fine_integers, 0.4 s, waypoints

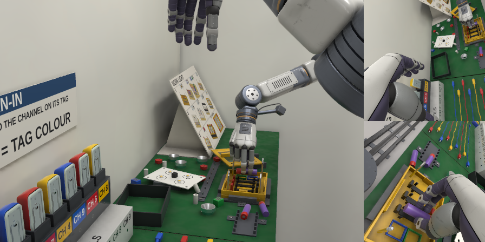R 381 -249 62, 0 0 -100, 0 100 0, 11, tips 15 33 124, 25 58 126, 6 59 125, -10 43 56, -22 41 51. L 440 270 479, 0 0 -100, -42 91 0, 96, tips 15 12 123, 21 -106 124, 4 -106 125, -13 -107 122, -28 -104 102. Base. Camera 307 1038 538, 20 -95 -25, -98 -22 2
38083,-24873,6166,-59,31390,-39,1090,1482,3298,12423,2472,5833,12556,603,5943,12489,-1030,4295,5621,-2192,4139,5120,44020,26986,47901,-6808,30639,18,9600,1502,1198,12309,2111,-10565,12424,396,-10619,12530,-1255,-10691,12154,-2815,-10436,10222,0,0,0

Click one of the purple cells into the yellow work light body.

38083,-24873,5166,132,31387,-12,0,1841,5397,11700,2197,4614,12090,561,5110,12148,-969,4169,5630,-2120,4058,5202,44117,26947,47931,-6897,30597,-18,9600,1501,1196,12309,2111,-10563,12425,396,-10616,12531,-1256,-10692,12153,-2816,-10435,10223,1,53,2
